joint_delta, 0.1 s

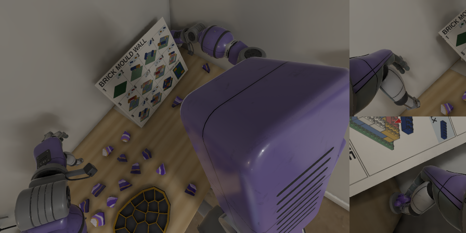R joints 104 50 -86 46 96 -29 -43, 710 -471 48, 30 -33 -90, 89 44 13, 9, tips 15 28 124, 16 58 125, 6 45 63, -10 42 56. L joints 89 49 -27 120 54 -95 34, 540 210 279, 25 -4 -97, -95 17 -26, 74, tips 15 -2 124, 23 -91 125, 6 -91 125, -10 -40 66. Torso joints 409. Base. Camera 236 57 769, 24 -25 -94, -76 -65 -2

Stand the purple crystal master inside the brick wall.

R551567446615445493600491t501514496i502487495m500500500r499501499 L502500500501500499501501t500500500i500500500m500500500r500500500 B500500500
